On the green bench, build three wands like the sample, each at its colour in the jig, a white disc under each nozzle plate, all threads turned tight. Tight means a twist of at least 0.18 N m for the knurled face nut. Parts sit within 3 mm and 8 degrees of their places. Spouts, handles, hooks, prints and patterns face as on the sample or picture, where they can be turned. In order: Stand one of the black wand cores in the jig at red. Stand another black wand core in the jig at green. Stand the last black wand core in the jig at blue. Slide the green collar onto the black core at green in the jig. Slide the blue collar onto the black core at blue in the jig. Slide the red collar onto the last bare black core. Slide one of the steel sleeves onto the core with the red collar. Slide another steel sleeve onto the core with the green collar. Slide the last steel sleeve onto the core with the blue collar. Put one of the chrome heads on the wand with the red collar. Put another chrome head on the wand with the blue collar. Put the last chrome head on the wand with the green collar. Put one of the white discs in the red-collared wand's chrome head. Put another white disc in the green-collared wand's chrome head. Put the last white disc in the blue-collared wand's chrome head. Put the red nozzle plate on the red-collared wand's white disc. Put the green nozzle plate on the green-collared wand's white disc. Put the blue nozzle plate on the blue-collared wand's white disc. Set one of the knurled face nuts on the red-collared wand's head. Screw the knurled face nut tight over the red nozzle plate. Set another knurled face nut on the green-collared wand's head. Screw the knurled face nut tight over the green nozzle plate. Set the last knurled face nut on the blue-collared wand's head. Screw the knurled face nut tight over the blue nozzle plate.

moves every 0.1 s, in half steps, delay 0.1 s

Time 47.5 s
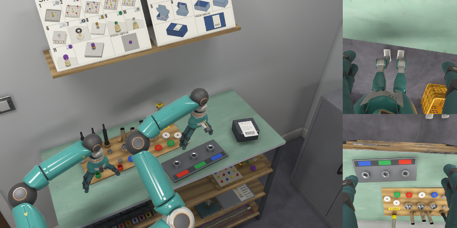C542 R523766501500600499415500447126t500425646i512574647m488574647e464731463 L421792466500600500585500552126t500575645i512426647m488426647e367746416

hold
R501494498e500502506 L500494500
R501480498e499502515 L501478498e501496504
R503462497502500501500e502492518 L501460498502500501500e502488505
R503448497e507482515 L503448499e506474502
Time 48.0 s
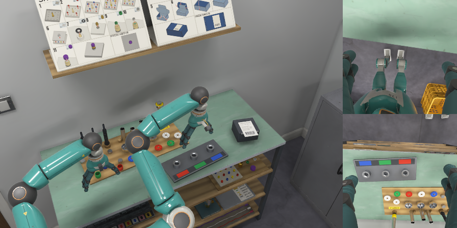C542 R523762501500600500415500447126t500425646i512574647m488574647e464731464 L421788466500600501586500552126t500575645i512426647m488426647e367746416

R503444497502500501500e510474512 L503442499502500501500e510466497
R501450498e509472505 L501450498e508462495
R501456498e508470501 L500456500e510462491
R500462500e508474501 L500462500e510466491
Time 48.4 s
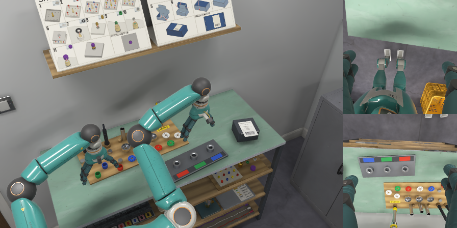C542 R523752500499600501415500447126t500425646i512574647m488574647e466726466 L422777465499600502585500552126t500575645i512426647m488426647e369739415

R499464502e509476499 L500466500e512468491
R499470504e508482501 L499474502e510474491
R496486505498500499500e503486497 L497490503498500499500e510480491
R495502507 L499502504e506494496
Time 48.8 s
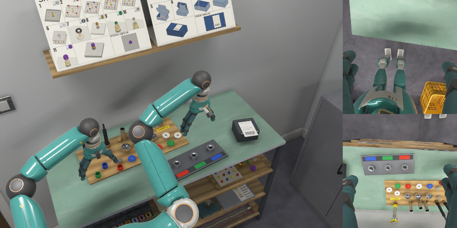C542 R523743501500600501415500448126t500425646i512574647m488574647e468721466 L422769465499600502586500552126t500575645i512426647m488426647e371732413

R496510505498500499500 L497510503498500499500
hold
hold
hold
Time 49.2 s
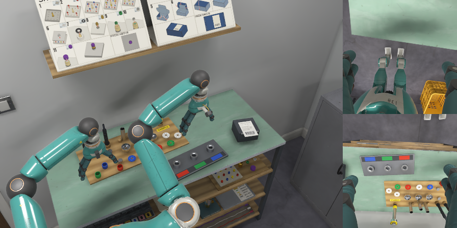C542 R522745502500600499415500447126t500425646i512574647m488574647e467721466 L421771466500600500586500552126t500575645i512426647m488426647e372732413

hold
hold
hold
hold
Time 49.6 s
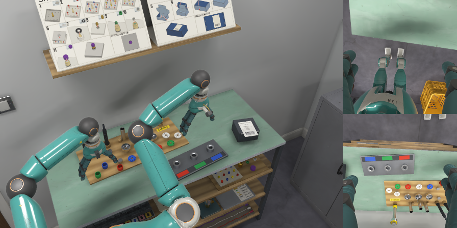C542 R523744501500600499415500447126t500425646i512574647m488574647e467720466 L421771466500600500586500552126t500575645i512426647m488426647e372731413

hold
hold
hold
B501498499
B502495498
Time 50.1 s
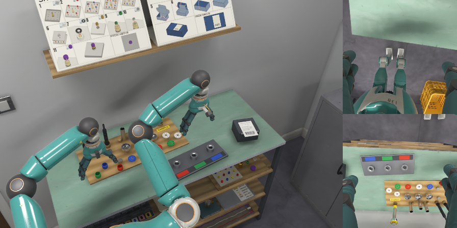C542 R523744501500600500415500448126t500425646i512574647m488574647e468720466 L421770466500600501586500552126t500575645i512426647m488426647e372731413

L502500501 B503491497
B503488495
B504485494
B506482493
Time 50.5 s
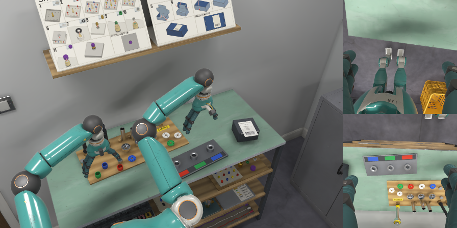C542 R526744503500600500414500448126t500425646i512574647m488574647e471720468 L424770469500600501586500551126t500575645i512426647m488426647e374731416

B507479492
B507476490
B508474489
B509472489
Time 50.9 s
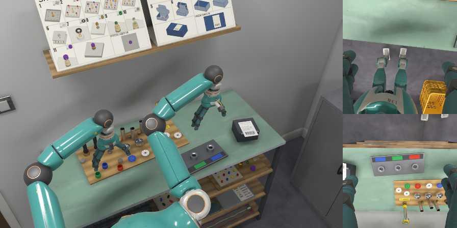C542 R537744510500600500413500451126t500425646i512574647m488574647e480720475 L435771478500600501588500548126t500575645i512426647m488426647e382731426

B509470488
B509467487
B510465486
B511464486
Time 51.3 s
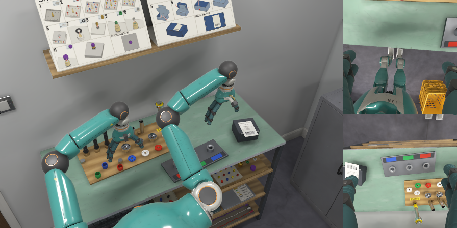C542 R552744517500600500411500454126t500425646i512574647m488574647e493720485 L448770490500600501589500545126t500575645i512426647m488426647e394731439

B511463485
B512462485
B512461485
B512461485
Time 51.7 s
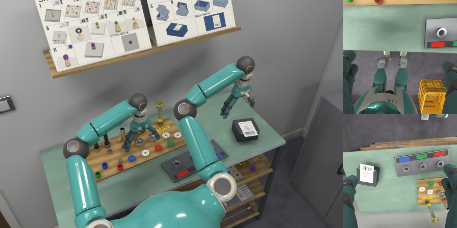C542 R568744525500600500409500458126t500425646i512574647m488574647e510720496 L463770501500600501591500541126t500575645i512426647m488426647e408731454

B511461484
B511461484
B511461485
B512463485
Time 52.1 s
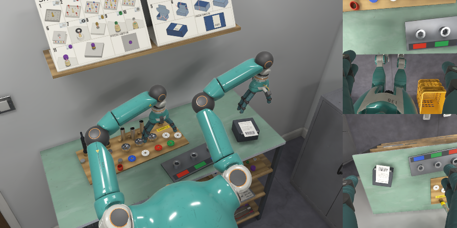C542 R591744534500600500407500463126t500425646i512574647m488574647e528720507 L485770516500600501593500537126t500575645i512426647m488426647e425731470

B512463485
B511464486
B510466487
B509468487
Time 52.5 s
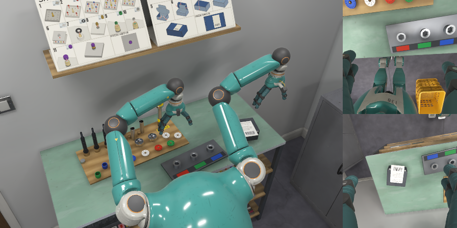C542 R609744541500600500406500467126t500425646i512574647m488574647e546720516 L502770528500600501595500532126t500575645i512426647m488426647e441731485

R499498497 B509470487
B509472489
B508473490
B507476491
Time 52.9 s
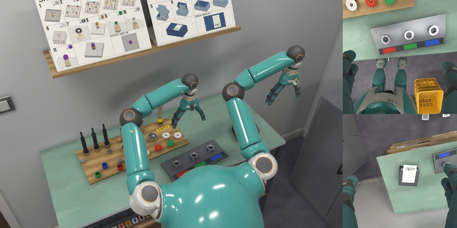C542 R624744545500600500405500470126t500425646i512574647m488574647e561720524 L517770536500600501596500529126t500575645i512426647m488426647e455731496

B506479491
B506483493
B505486494
B504488495
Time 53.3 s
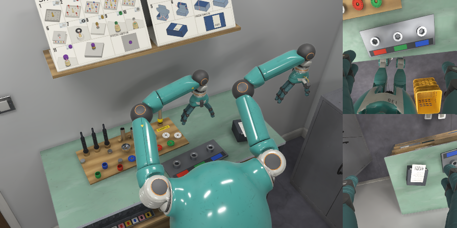C542 R635744548500600500404500473126t500425646i512574647m488574647e571720528 L528770541500600501596500527126t500575645i512426647m488426647e465731503

B502491496
B501495498
hold
hold
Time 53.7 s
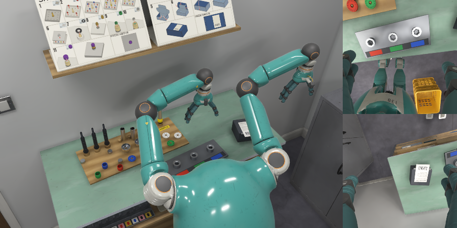C542 R639744549500600500404500473126t500425646i512574647m488574647e576720530 L532770543500600501597500526126t500575645i512426647m488426647e469731506

hold
hold
hold
hold
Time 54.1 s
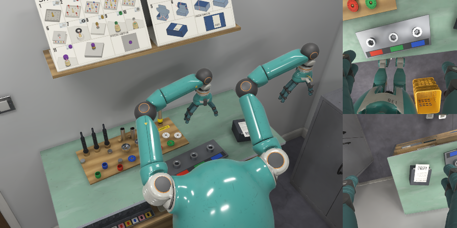C542 R639744549500600500404500473126t500425646i512574647m488574647e576720530 L531770543500600501597500526126t500575645i512426647m488426647e469731506

hold
L472494501t500496500i500504500m500504500e477484487
L442490501500496500500t500488500i500512500m500512500e454476479
L416492502498480499500t500488500i500512500m500512500
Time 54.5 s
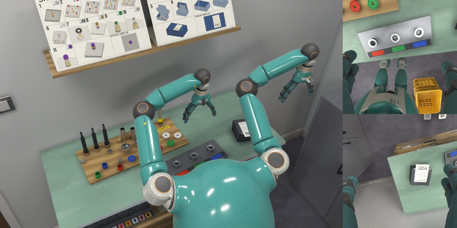C542 R639744549500600500404500473126t500425646i512574647m488574647e576720530 L529770543500600500597500526126t500574646i512427647m488427647e467730505

L399504502494462498500t500490500i500511500m500511500
L392506504493450495500t500493500i500511500m500511500
L390510503491444495500t500494500i500511500m500511500
L393510502491444495500t500495500i500511500m500511500
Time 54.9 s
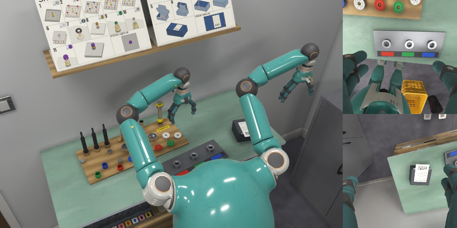C542 R639744549500600500404500473126t500425646i512574647m488574647e576720530 L506770544503600497585499553098t500559646i512444647m488444647e451730500

L393510502493444495500t500494500i500511500m500511500
L393512502494444494500t500493500i500511500m500511500
L393514502494444494500t500492500i500511500m500511500
L391516501496442492500t500491500i500512500m500512500e442506449
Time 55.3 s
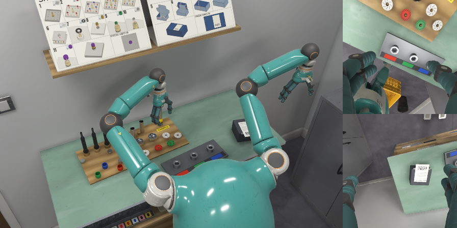C542 R639744549500600500404500473126t500425646i512574647m488574647e576720530 L483773544510599494555499584077t500552646i512458647m488458647e435733491

L393514502496442492500t500491500i500512500m500512500e447506447
L394514500498444493500t500491500i500512500m500512500
L391516501498444493500t500491500i500512500m500512500
L393516502499444491500t500489500i500506500m500506500
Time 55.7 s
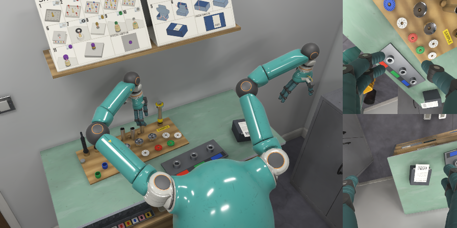C542 R639744549500600500404500473126t500425646i512574647m488574647e576720530 L459776545517598498514499599053t500541646i512471647m488471647e423735480

L393516502501444492500t500488500i500505500m500505500
L394516500503444492500t500487500
L392518499503444492500t500498499i500504499m500504499
L394518500503444492500t500495498i500506498m500506498
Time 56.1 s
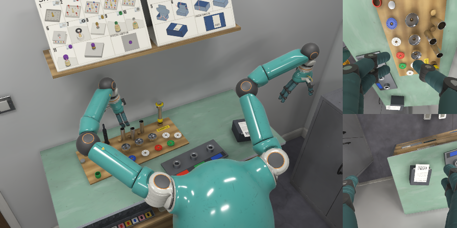C542 R639744549500600500404500473126t500425646i512574647m488574647e576720530 L436779545523597508472499596032t500527646i512478647m488478647e415739469

L396518501505444493500t500497499i500501499m500501499
L396520501505444493500t500492499i500503500m500503500
L396520499504444495500t500490498i500505499m500505499
L396520499506442496500t500490497i500506498m500506498
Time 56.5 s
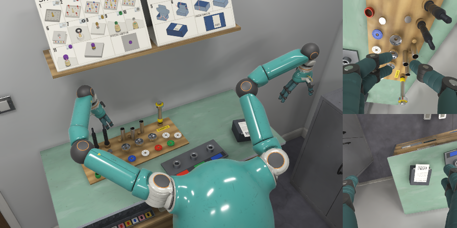C542 R639744549500600500404500473126t500425646i512574647m488574647e576720530 L413784546523595520435500576024t500522645i512481646m488481646e411742462

L396520501508444496500t500502501i500496501m500496501
L396522501508444496500
L402524501508448496500
L415524499506466500500
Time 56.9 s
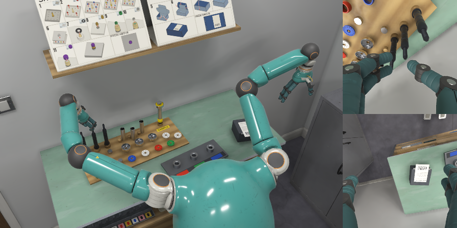C542 R639744549500600500404500473126t500425646i512574647m488574647e576720530 L390788546515593533409500542024t500521645i512480646m488480646e409744458

L436522500502486501500
L466514500
L489506502
L499500502501500503500
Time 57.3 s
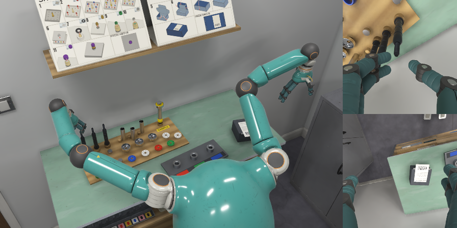C542 R639744549500600500404500473126t500425646i512574647m488574647e576720530 L378792546512592536405500532026t500522645i512479647m488479647e409748461

hold
hold
L504520499
L508540501
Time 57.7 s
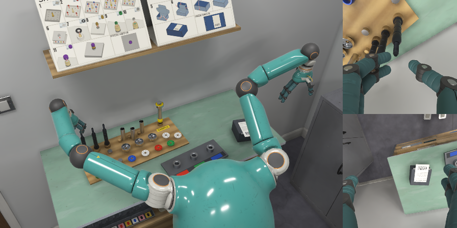C542 R639744549500600500404500473126t500425646i512574647m488574647e576720530 L378792546511592537405499531026t500522645i512479647m488479647e409747461

L504556501
L502564501
L502560501
L500548500
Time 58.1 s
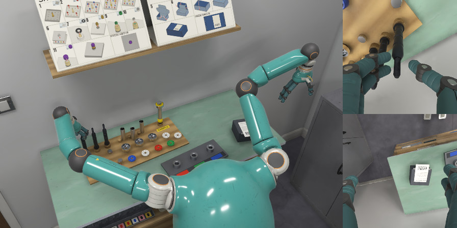C542 R639744549500600500404500473126t500425646i512574647m488574647e576720530 L380805547511592536405499531026t500522645i512479647m488479647e408751459

L500526500
hold
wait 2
L500500500t500497500i500504500m500504500
Lt500496500i500505500m500505500
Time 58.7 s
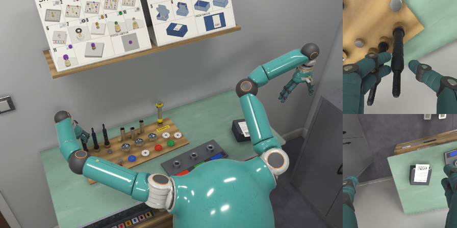C542 R639744549500600500404500473126t500425646i512574647m488574647e576720530 L379810547511592537405499531026t500522645i512479647m488479647e407754459

Lt500496500i500505500m500505500
Lt500496500i500505500m500505500
Lt500496500i500505500m500505500
Lt500496500i500505500m500505500
